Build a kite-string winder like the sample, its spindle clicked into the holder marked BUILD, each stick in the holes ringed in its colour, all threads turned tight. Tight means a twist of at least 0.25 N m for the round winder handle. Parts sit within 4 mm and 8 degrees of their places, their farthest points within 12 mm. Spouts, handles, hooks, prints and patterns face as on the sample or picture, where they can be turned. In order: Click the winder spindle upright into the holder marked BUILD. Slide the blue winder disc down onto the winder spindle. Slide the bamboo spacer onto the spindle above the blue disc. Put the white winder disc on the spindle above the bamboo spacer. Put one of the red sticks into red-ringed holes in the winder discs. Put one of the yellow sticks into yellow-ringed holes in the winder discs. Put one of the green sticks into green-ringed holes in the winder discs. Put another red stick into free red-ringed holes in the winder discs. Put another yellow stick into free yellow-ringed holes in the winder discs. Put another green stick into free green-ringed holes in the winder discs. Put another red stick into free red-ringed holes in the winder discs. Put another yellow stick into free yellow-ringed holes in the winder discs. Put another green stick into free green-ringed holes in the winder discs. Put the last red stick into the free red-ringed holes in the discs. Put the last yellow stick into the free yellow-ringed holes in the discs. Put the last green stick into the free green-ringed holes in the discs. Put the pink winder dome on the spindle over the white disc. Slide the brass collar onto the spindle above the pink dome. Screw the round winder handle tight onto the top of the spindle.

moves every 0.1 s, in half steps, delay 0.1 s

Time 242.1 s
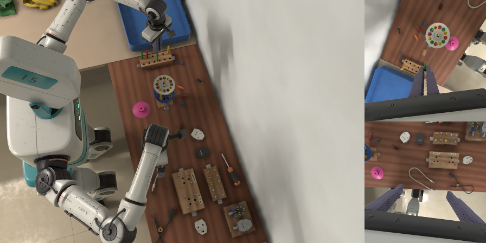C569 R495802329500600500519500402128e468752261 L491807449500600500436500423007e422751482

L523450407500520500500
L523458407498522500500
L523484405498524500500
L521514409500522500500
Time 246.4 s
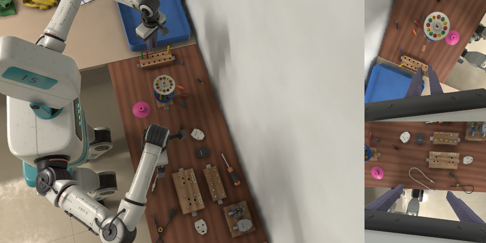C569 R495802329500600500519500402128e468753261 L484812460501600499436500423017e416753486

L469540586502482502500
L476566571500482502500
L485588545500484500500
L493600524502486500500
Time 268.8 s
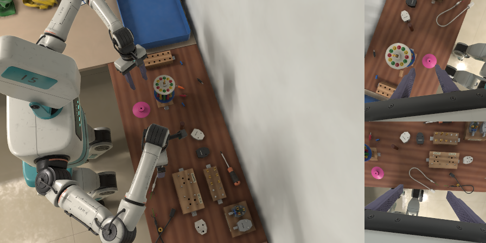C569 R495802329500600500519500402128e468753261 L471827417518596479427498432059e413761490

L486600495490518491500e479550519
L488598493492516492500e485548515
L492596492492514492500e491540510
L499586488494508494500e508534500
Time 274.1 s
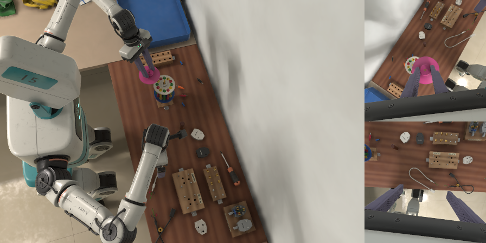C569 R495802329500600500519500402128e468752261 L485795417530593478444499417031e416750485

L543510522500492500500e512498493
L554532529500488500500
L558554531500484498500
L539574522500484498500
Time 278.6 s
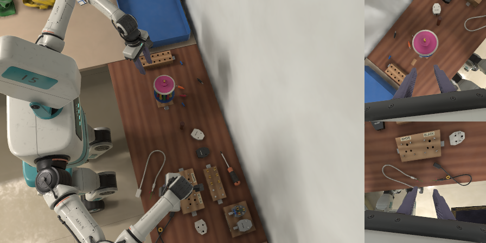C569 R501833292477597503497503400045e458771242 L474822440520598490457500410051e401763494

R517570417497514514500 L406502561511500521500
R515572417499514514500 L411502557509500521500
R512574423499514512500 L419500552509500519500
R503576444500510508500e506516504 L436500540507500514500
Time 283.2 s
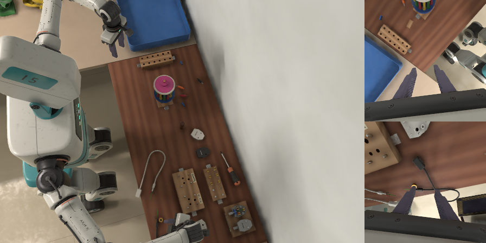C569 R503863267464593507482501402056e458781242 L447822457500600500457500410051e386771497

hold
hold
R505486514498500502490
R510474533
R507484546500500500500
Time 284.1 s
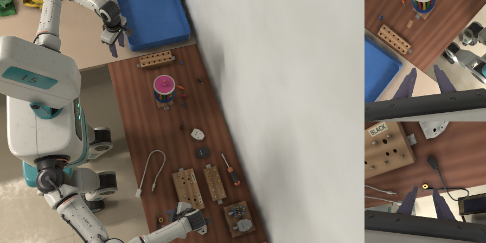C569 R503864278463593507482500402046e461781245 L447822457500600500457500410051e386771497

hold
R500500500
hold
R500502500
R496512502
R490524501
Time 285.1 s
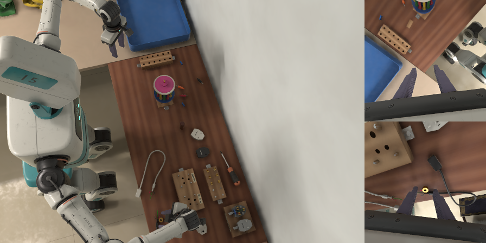C569 R500872278463593507482500402046e461784244 L447822457500600500457500410051e386771497

hold
R500504500
R500502500500500500460
R500502500500500500460
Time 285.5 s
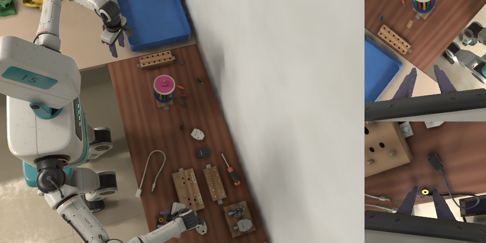C569 R499875278463593507482500402046e461784244 L447822457500600500457500410051e386771497

R500502500500500500460
hold
R500502502502500498463
hold
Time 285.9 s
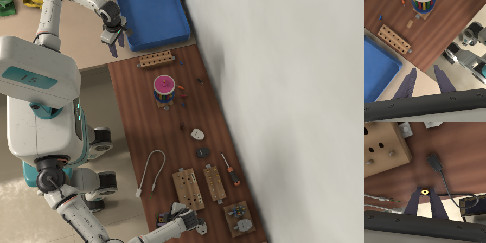C569 R499875278463593507482500402018e461784245 L447822457500600500457500410051e386771497

hold
hold
R500480500
R500456504
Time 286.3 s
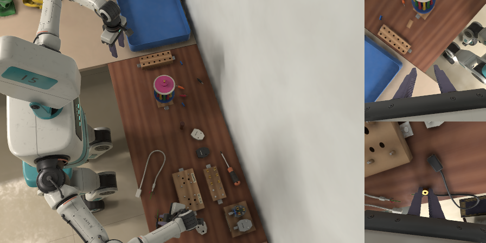C569 R499874278463593507482500402017e460784244 L447822457500600500457500410051e386771497

R499434520500504500500
R500428542500508502500
R500438572500514502500
R501450596500520502500e527478526
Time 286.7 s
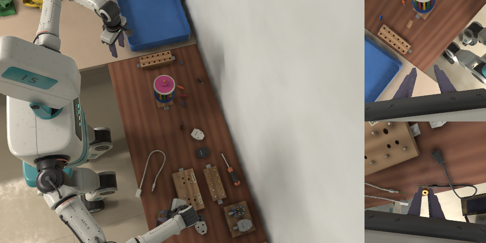C569 R499862283464593508479500402017e459780243 L447822457500600500457500410051e386771497

R500458606500522500500
R500460608500522500500
R498460608502524500500
R500460608502524500500
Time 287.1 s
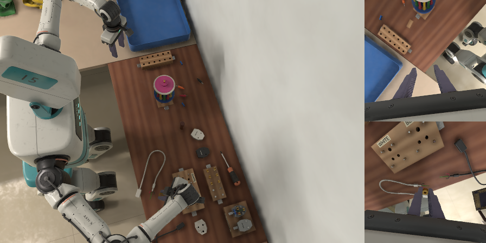C569 R499852305465593513464500407017e465777249 L447822457500600500457500410051e386771497

R500460608502522500500e532482542
R500460608502522500500e533478548
R500460606500522500500e531474552
R500460606500524500500
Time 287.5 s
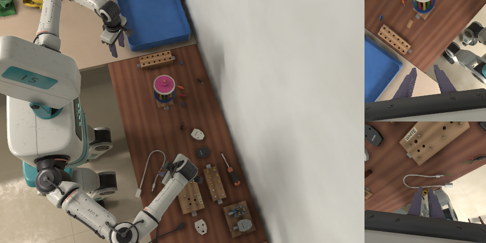C569 R499844329468593519449500414017e472773258 L447822457500600500457500410051e386771497

R500460608502524500500
R502460606502522500500
R502458606502522500500
R502458608502522500500
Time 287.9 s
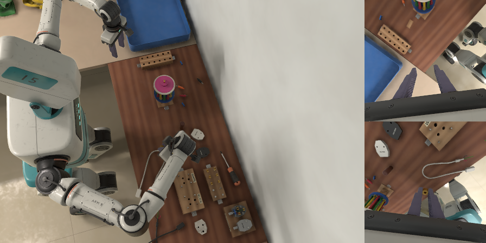C569 R499835352472593524435500424017e479768272 L447822457500600500457500410051e386771497

R500460606500522500500e516470575
R500462606500524500500e510468575
R502460606502524498500
R500460606502522498500
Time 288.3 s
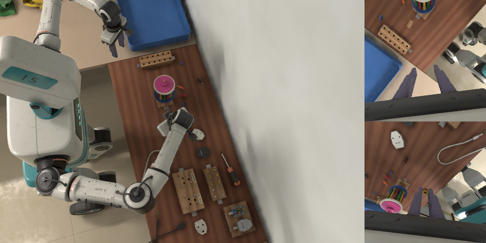C569 R499825378476593529421499438017e483761293 L447822457500600500457500410051e386771497

R502462608502522498500
R502468608500522500500
R502476610500522500500
R502484610502522498500
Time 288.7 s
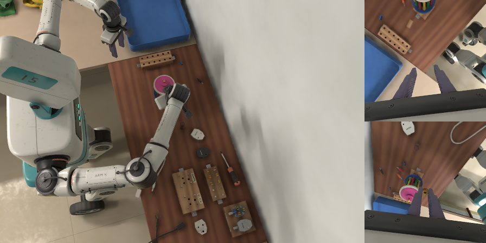C569 R499817402481593532412499452017e482758314 L447822457500600500457500410051e386771497

R502496602502522498500
R501508584502518498500
R503524554500510498500
R503532524500504498500
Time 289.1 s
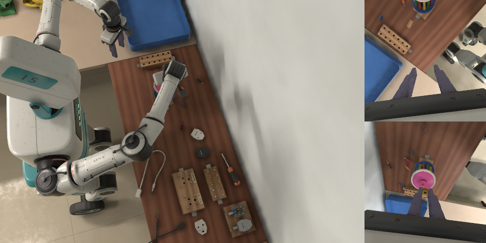C569 R499817422487593535406500465017e477760331 L447822457500600500457500410051e386771497

R502524506502502500500
hold
hold
hold
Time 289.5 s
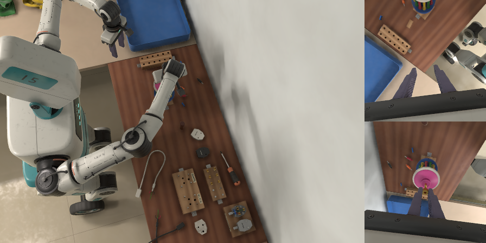C569 R499821424487593536406500466017e478761331 L447822457500600500457500410051e386771497

R502508498
R502518498498500500500e498500502
R500520500494500498500
R500514504490500495500
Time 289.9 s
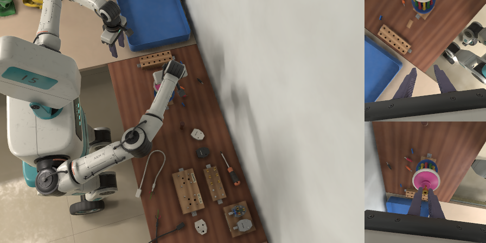C569 R500824424487593534406500466017e478762331 L447822457500600500457500410051e386771497

R500516504490500497500
R498516504
R496512498
R496506492
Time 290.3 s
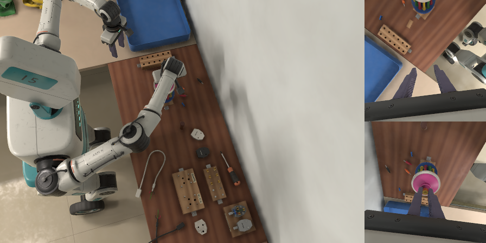C569 R499827424489595529406499466017e476762335 L447822457500600500457500410051e386771497

R504502492
R508502496500500500500
R506510500504500500500
R500516502510500503500
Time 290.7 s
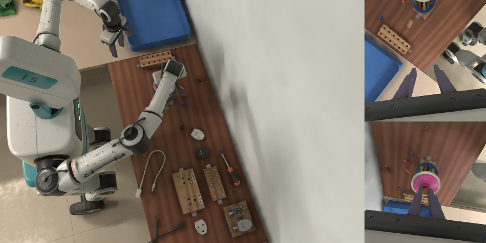C569 R500827424489594531406500466017e477762334 L447822457500600500457500410051e385771497

hold
R500506500504500500500
R500506500500500500500
hold
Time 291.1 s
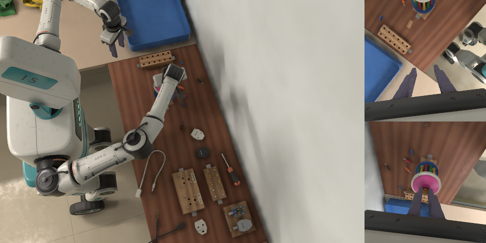C569 R500829424488593536406501466017e478764331 L447822457500600500457500410051e386771497

hold
R500502500500500500520
R500496500
R502480492
R505462480498502500525
R513462449496508500500
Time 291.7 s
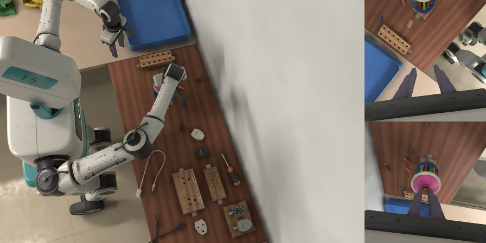C569 R500826422488593535406500467029e479762329 L447822458500600500457500410051e386771497

R514476421496516502500
R518498401494522504500
R516518393492524504500
R514528391490526503500e503482408
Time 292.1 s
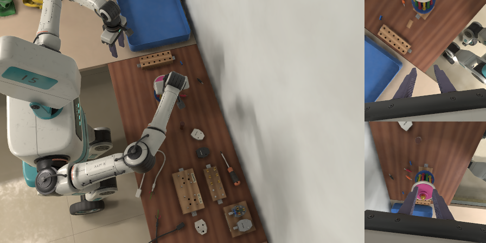C569 R503823405491594534402498479042e482756310 L447822457500600500457500410051e386771497

R514528391490528503500e497482412
R514526391490528503500e493488415
R516528391492526504500e489494417
R516528389492526504500
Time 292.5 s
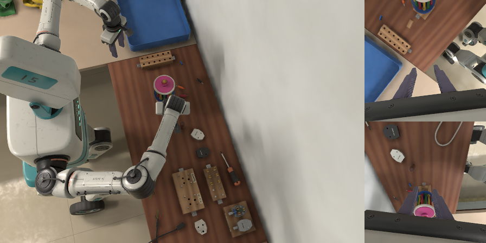C569 R506828384496595529400496498042e481754295 L447822457500600500457500410051e385771497

R514526391490528503500
R514528391490528503500
R514528391490526503500
R514528391490526503500e473500436
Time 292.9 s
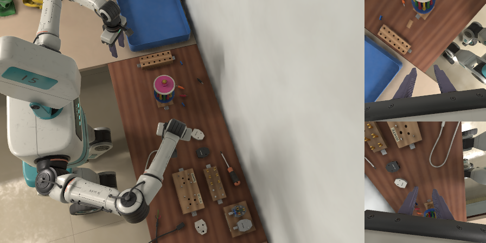C569 R509834360499597524402494519042e477754277 L447822457500600500457500410051e386772497

R514528391490528503500
R514526391490528503500
R514528389490528503500
R514528391492526504500
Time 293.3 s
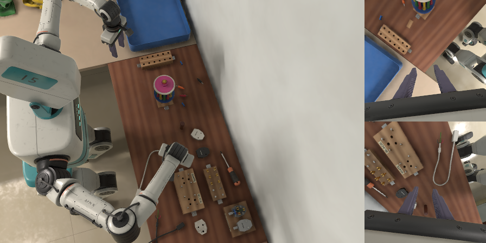C569 R513841333501599517409494542042e469756260 L447822457500600500457500410051e385771497

R514526391492526504500e469530444
R514526391490528503500e471534450
R514528391490528503500e470538454
R514528391490528501500
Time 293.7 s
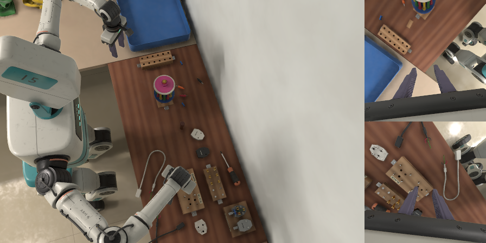C569 R516847309501599511420495560042e462764248 L447822457500600500457500410051e385772497

R512528389490526501500
R512526391490526503500 L500500500
R514530395490526503500e477530475
R511542410492522502500e487530483
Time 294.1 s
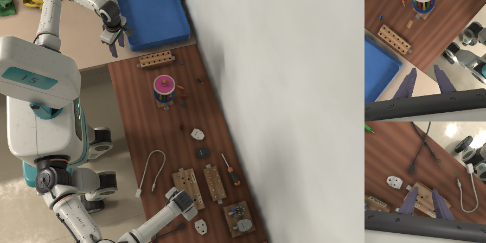C569 R518852287501600505432497573042e457768243 L447822457500600500457500410051e386772497

R508554432494518502500
R506554464
R503546488
R500526498
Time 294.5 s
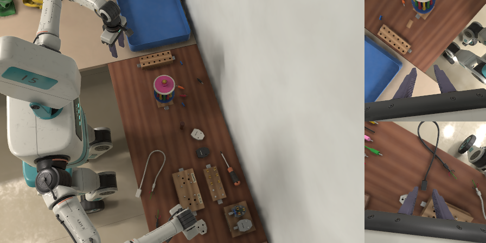C569 R520862273500600501442499582042e456773241 L447822457500600500457500410051e386772497

hold
hold
hold
R500500500500502500500
R500506500
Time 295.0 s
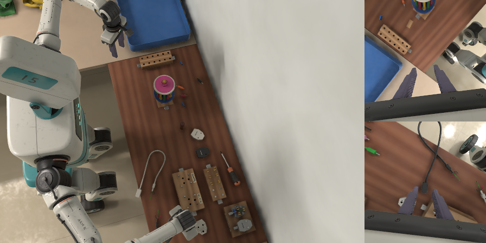C569 R520866272500600500442500581042e456774241 L447822457500600500457500410051e386772497

R502520500500498500500
R502532498
R502536498
R502532498
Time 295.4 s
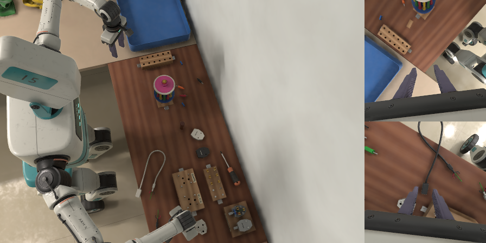C569 R520870272500600500442500581042e457775242 L447822457500600500457500410051e386772497

R500526500
R500518500
hold
hold
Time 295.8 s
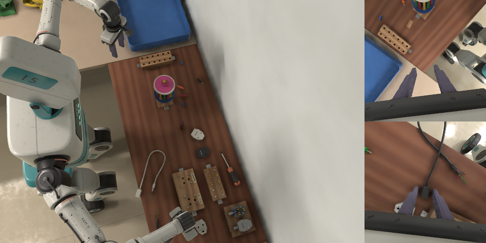C569 R521875272500600500442500581042e459777243 L447822457500600500457500410051e386772497

R500500500500498500460
R500500500500498500460
R498500500500500500460
R498500500500500500464
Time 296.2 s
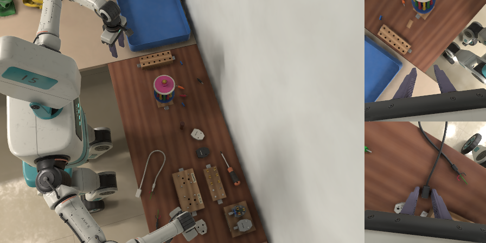C569 R521876272500600500441500581019e459777243 L447822457500600500457500410051e386772497

R500500500
hold
hold
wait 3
R498492508500492500500
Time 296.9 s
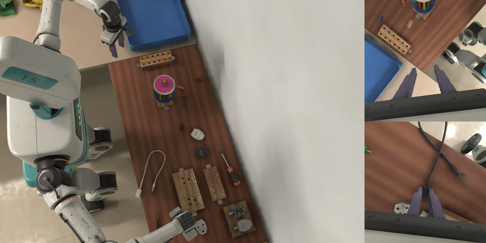C569 R521876272500600500441500581018e459777243 L447822457500600500457500410051e386772497

R493486514500484500500
R491490520500476500500
R489496525500470500500
R486500527500466500500
